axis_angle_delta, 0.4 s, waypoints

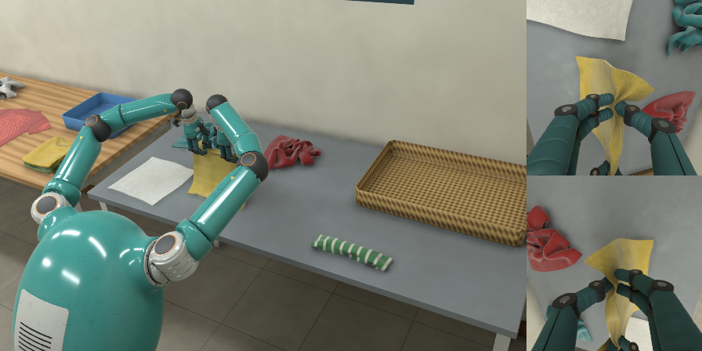R 627 -82 177, 25 1 -97, -97 0 -25, 0, tips 0 -8 143, 12 8 145, -12 9 145. L 627 55 176, 26 -1 -97, 97 -1 26, 1, tips 0 9 144, 12 -9 144, -12 -8 144. Base. Camera -638 -1022 1153, 69 45 -56, 49 -87 -10

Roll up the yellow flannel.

right position: 0.3 0.0 6.9; rotation: -0.02 -1.00 0.00 8.5; thumb: 0.0 1.8 -1.0; index: 0.0 -1.5 -0.7; middle: 0.0 -1.5 -0.7
left position: 0.3 0.1 6.9; rotation: 0.01 -1.00 0.00 8.0; gripper: 0.0; thumb: 0.0 -2.0 -1.1; index: 0.0 1.4 -0.7; middle: 0.0 1.4 -0.6
base: 0.0 0.0 0.0
